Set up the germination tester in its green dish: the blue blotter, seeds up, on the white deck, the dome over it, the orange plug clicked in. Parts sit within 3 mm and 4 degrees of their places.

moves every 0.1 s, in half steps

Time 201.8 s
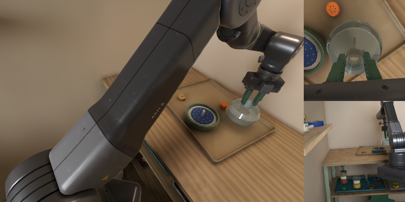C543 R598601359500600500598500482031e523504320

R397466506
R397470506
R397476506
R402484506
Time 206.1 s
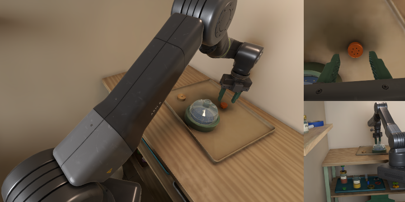C543 R594620382500600499599500483052e525520335

R500510500
R499504498
hold
hold
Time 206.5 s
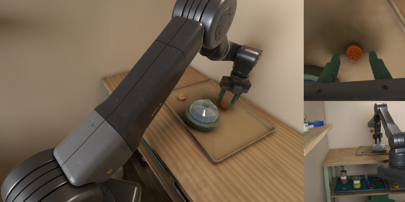C543 R594622382500600500599500483052e525521336

R497496499
hold
hold
R497506499
R497516499
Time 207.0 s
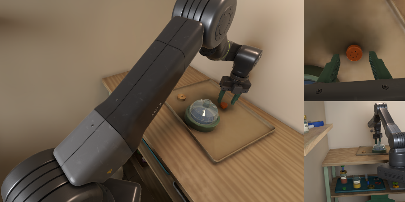C543 R594622382500600500599500483052e525522336

R497520499
R499516498502502499460
R499510498502502499460
R498506497500500500460
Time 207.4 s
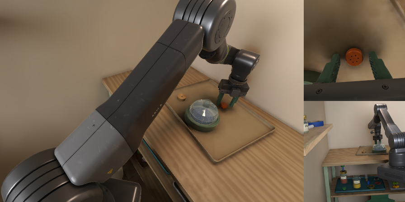C543 R594626382500600500598500482052e526523337

hold
R497498499500500500460
R497498499500500500469
hold
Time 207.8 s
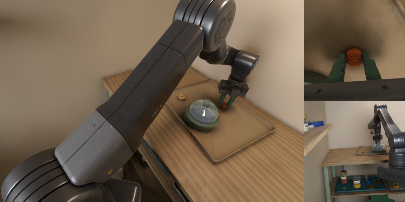C543 R594627382500600500598500482030e526524337

hold
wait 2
R496484498
R492466495
R476444484
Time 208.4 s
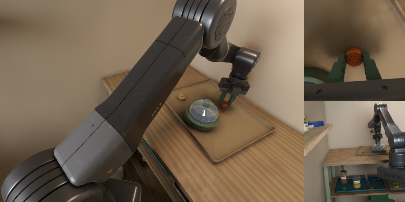C543 R593622382500600500598500482030e525522336

R457428473
R440420465
R431422459
R426428455
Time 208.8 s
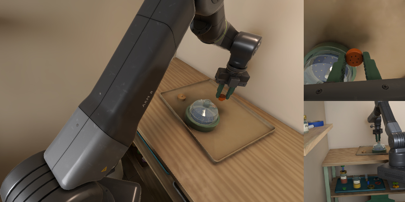C543 R580606374500600500598500482030e515504328

R424434451
R425444453
R428456458
R443478465
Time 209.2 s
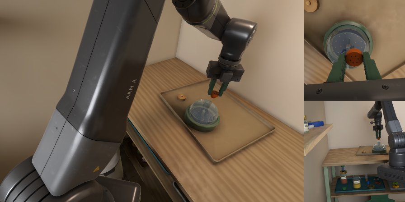C543 R565595365500600500598500482030e502490318

R458496475
R477506486
R490506495
R496504498
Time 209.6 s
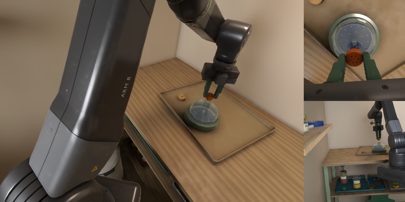C543 R561597362500600500598500482030e499487315

hold
hold
R499506498
R498514497
R498516497
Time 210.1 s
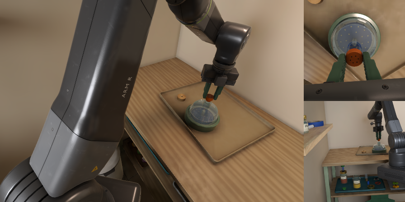C543 R561598362500600500598500482030e500487316

R497516499
R497516499
R497516499
R497520499
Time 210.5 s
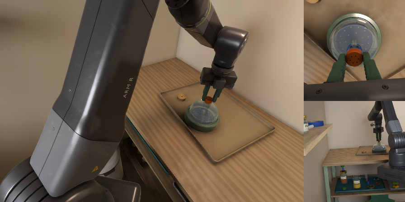C543 R561601362500600500598500482030e501488317

R497524499
R497526499500500500500
R497522499
hold
hold
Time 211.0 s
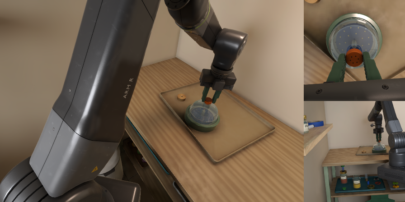C543 R561602362500600500598500482030e501489317

R497510499
R497500499500500500522
R497498499
hold
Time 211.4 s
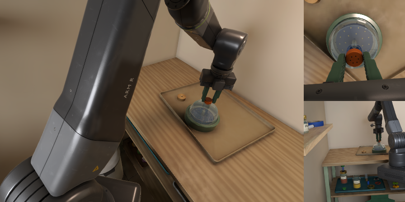C543 R561602362500600500598500482043e501489317

hold
hold
hold
R499496498500500500540
R498488497500500500540
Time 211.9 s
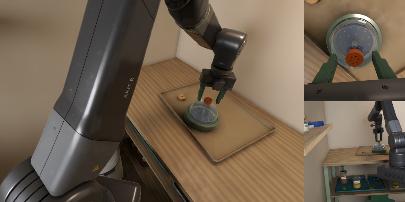C543 R561602362500600500598500482073e501489317

R495474496500500500537
R491450494
R488430489
R481428481
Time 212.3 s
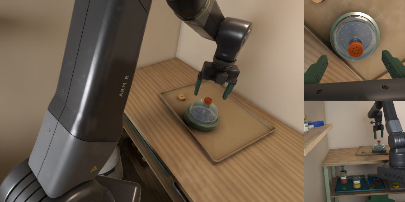C543 R560593361500600500598500482109e497485313

R478438476
R476454477
R481468481
R487482487
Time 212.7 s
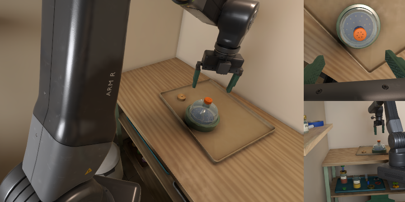C543 R555582356500600500598500482110e491480306

R493490493
hold
hold
hold
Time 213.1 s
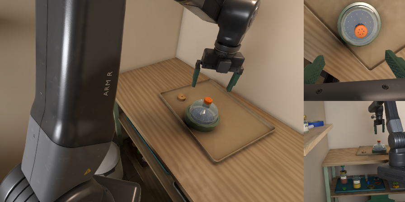C543 R555581356500600500598500482110e490479305

hold
hold
hold
hold
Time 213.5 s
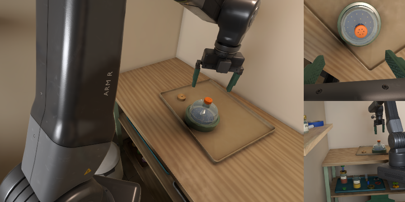C543 R555581356500600500598500482110e490479305

hold
hold
hold
hold
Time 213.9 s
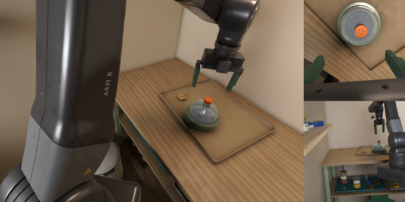C543 R555581356500600500598500482110e490479305

done
